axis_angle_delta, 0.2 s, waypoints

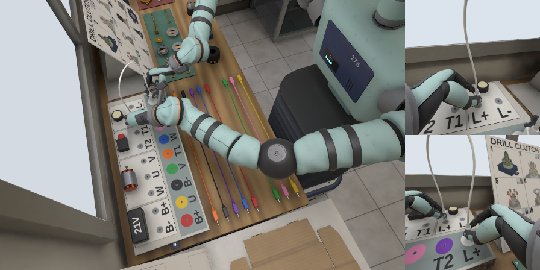R 617 -204 62, 49 50 -71, 79 -61 11, 0, tips 14 33 103, 14 51 105, 5 38 53. L 694 -146 64, 22 -65 -72, -97 -21 -11, 0, tips 13 -31 104, 13 -51 107, 6 -38 53. Base. Camera 589 328 746, -11 -44 -89, -95 30 -3

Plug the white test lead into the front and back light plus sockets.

right position: -0.1 0.0 -0.4; rotation: 0.15 0.99 -0.03 0.1; thumb: 0.4 3.2 -2.0; index: 0.7 -3.4 -2.0; middle: 0.0 0.0 0.1
left position: 0.0 -0.1 -0.3; gripper: 0.0; thumb: 0.3 -2.9 -1.6; index: 0.6 3.1 -1.7; middle: 0.0 0.0 0.1
base: 0.0 0.0 0.0
